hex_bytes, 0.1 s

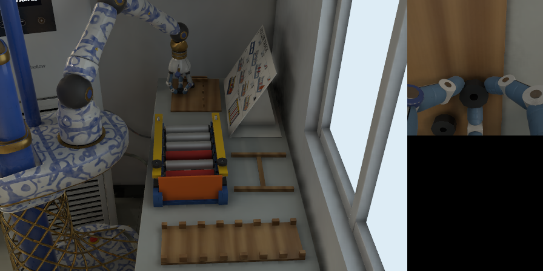R -91 1042 1837, -1 100 0, -84 -1 54, 26, tips 0 -22 147, 18 10 146, -18 10 146. Base. Camera 1071, 0 57 82, 100 0 0

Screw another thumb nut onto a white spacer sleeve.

86A7617758008008C6EC2800800800800800800800800800800800800
